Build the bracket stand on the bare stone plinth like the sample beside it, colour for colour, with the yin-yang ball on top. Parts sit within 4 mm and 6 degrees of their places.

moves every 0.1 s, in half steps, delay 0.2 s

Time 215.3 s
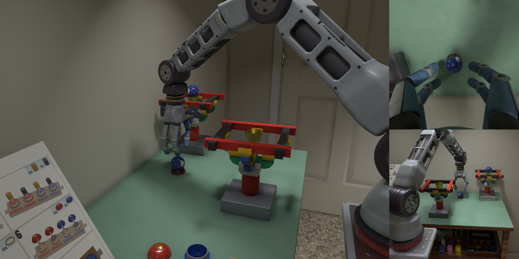C519 R482596497500600500463500407056t518464646i518536647m482536646r482465646e544487442

R502550500t500501500i500499500m500499500r500501500
R500556500t500502500i500497500m500497500r500503500
R500552500t500501500i500501500m500501500r500500501
R500542500t500501500
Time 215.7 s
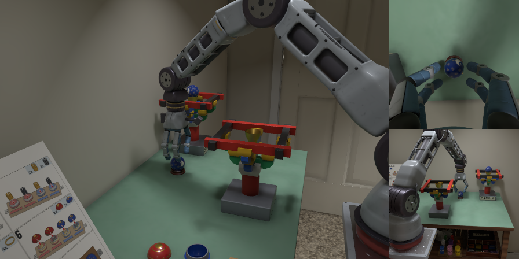C519 R482603497500600500463500407050t518466646i518533646m482533646r482467646e543490443

R500522500m500501500r500499500
R500510500
hold
Rt500501500i500499500m500499500r500502500
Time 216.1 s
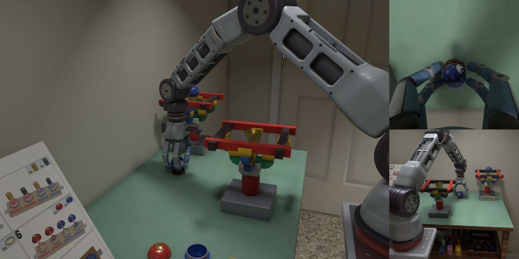C519 R482611497500600500463500407049t518467646i518533646m482533646r482467647e540493446

Rt500505500i500495500m500496500r500505500
hold
Rt500505500i500495500m500496500r500505500
Rt500505500i500495500m500496500r500505500
Rt500505500i500495500m500496500r500505500
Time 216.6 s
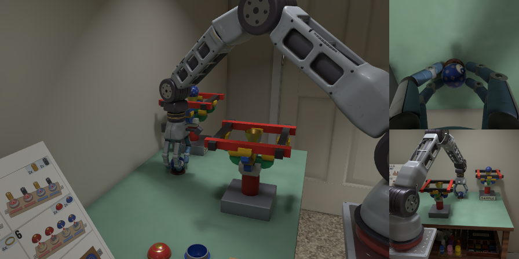C519 R482610497500600500463500407042t518471646i518529646m482530646r482471646e540493445

Rt500505500i500495500m500496500r500505500
Rt500499500i500501500m500496500r500499500
Rt500503499i500496499r500504499
Rt500509497i500487496m500488497r500513496
Rt500516495i500479493m500481494r500522493
Rt500512496i500484495m500485495r500517495
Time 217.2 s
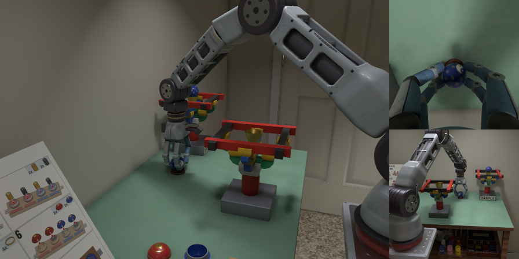C519 R482610497500600500463500407036t519474647i518527647m482526647r482474647e540493445

Ri500484495
Rm500485495
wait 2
R500478500500502500500
R502452498500506500500
R509420493500518500500
R516402486500532500500
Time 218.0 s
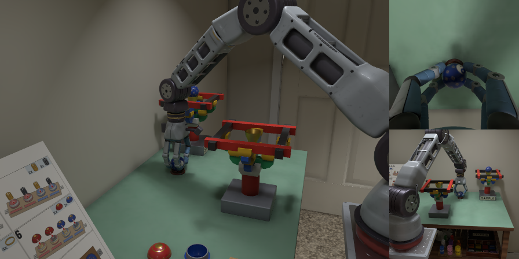C519 R482610497500600500463500407031t519477646i518525646m482525646r482476646e541493445

R527392475500540500500t499512496i500482494m500483494r500518494
R534394464500540500500t499513495i500479493m500480493r500520493
R543400454500540500500t500515495i500477492m500478492r500522492
R548404451500542500500t500515495
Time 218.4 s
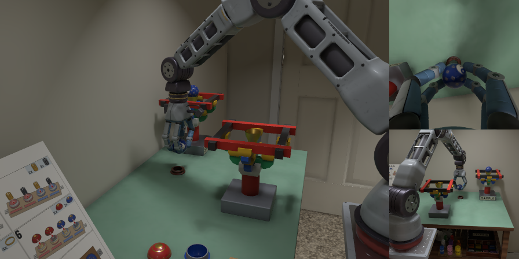C519 R485594495499600500449500414031t519477646i518525646m482525646r482476646e547483439

R554410448500542500500
R556414444498542500500
R561418438498542500500
R563424437498542500500
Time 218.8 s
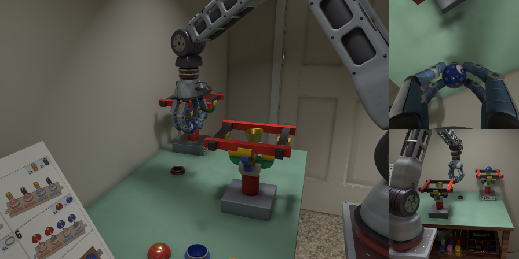C519 R493575486499600501427500432031t519477646i518524646m482525646r482476646e560470428

R568428433500540500500
R568434433500540500500
R570438427498542500500
R573446425498542500500
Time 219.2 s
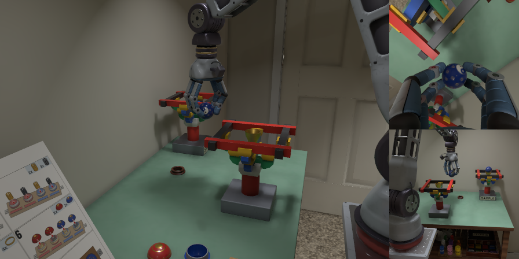C519 R506559473499600501410499456031t519477646i518524646m482525646r482476646e575459414

R577458422498540500500
R577474422500540500500
R572508427498540500500
R563536439498538500500
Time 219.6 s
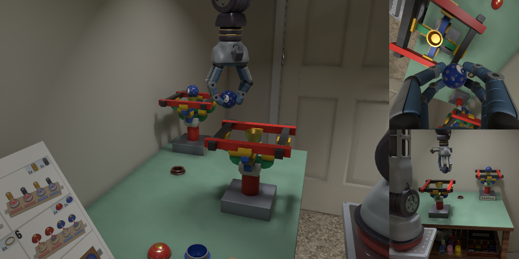C519 R522546457498600501401498486031t519477646i518524646m482525646r482476646e592454399

R540552462498530500500
R518546480500522500500
R505530494500512500500
hold
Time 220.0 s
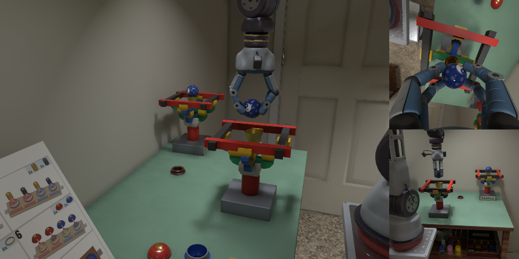C519 R534551444498600501401498512031t519477646i518524646m482524646r482476646e604453389

hold
hold
R498506502498500498500
R498512502496502496500
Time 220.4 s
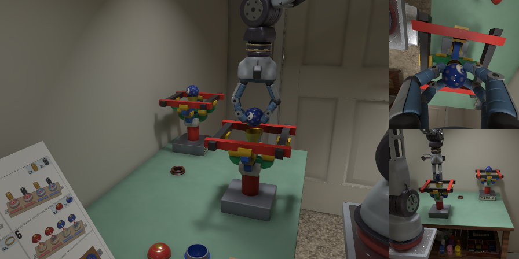C519 R535555444498600501402498517031t519477646i518524646m482525646r482476646e603453390

R500516502
R502516500
R500516500
R500514500
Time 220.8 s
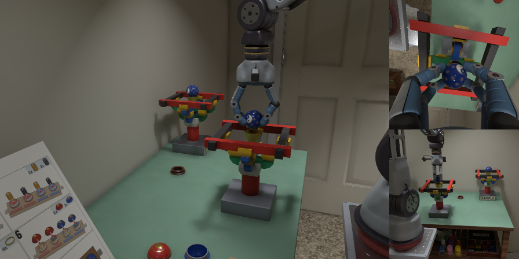C519 R535558444500600500402500518031t519477646i518524646m482525646r482476646e601453392

hold
hold
hold
R500500500t499511497i501483495m501484495r501517495
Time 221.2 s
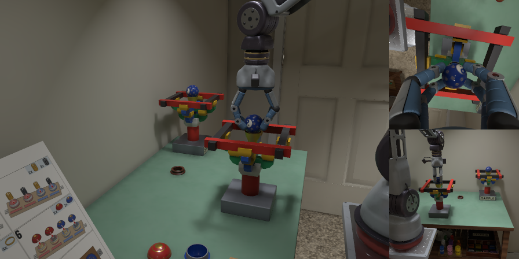C519 R535560444500600500402500518031t519477646i518524646m482525646r482476646e600453392

Rt500504499i500494499m500494499r500506499
Rt500499500i500501500m500501500r500499500
hold
Rt500499500
Ri500500499m500500499r500499500
Rt500497500i500502500m500502500r500498500
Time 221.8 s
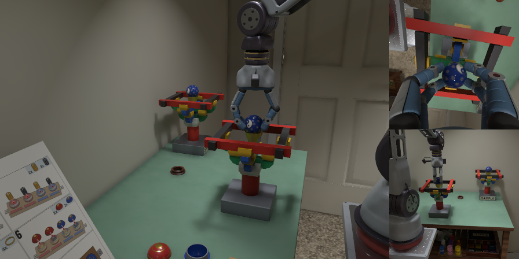C519 R535560444500600500402500518034t519475646i518526646m482526646r482475647e600453392

Rt500493500i500506500m500507500r500493500
Rt499492500i500507501m500508501
Rt499495500i500505500m500505500
Rt499499500i500502500m500501500r500499500
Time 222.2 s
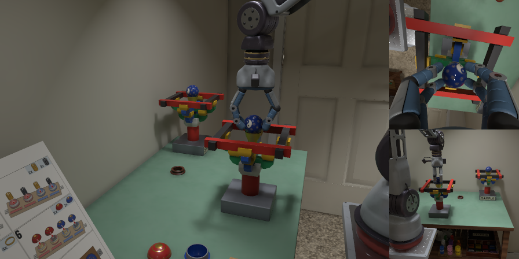C519 R535560444500600500402500518042t519471647i518529646m482530646r482471647e600453392

hold
Rm500499500
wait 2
R500480500
R500458498
R498430496
R497416492
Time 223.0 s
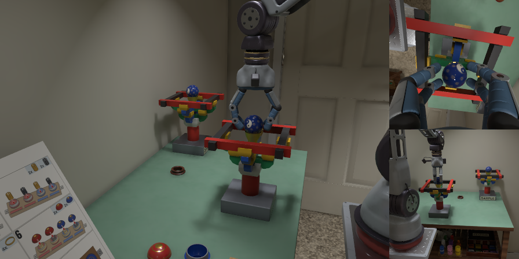C519 R535559444500600499402500518048t518468647i518533646m482533646r482468647e600453392

R496410479
R494418465
R494436461
R494458465500500500500
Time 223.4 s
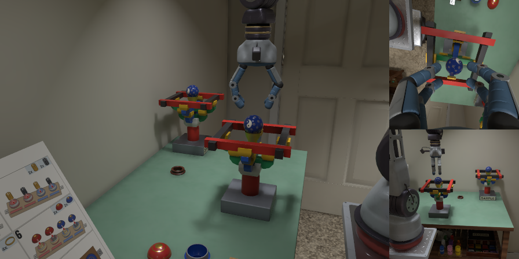C519 R535544442500600500402500518048t518468647i518533646m482533646r482468647e606453387

R496480479
hold
hold
hold
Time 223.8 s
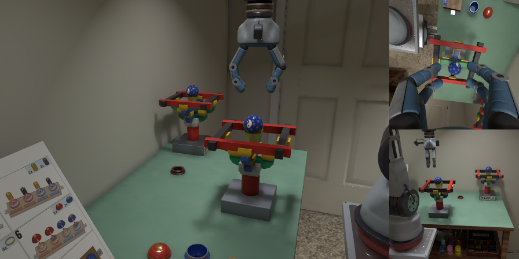C519 R534534435500600500402500518048t518468647i518533646m482533646r482468647e611453385

hold
hold
hold
hold
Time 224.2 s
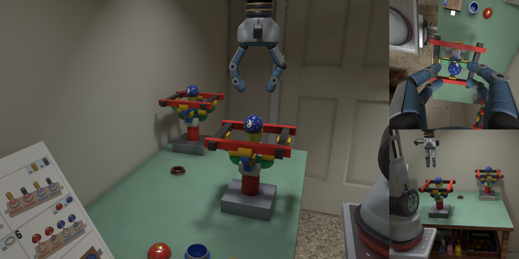C519 R534534435500600500402500518048t518468647i518533646m482533646r482468647e611453385

hold
hold
hold
hold
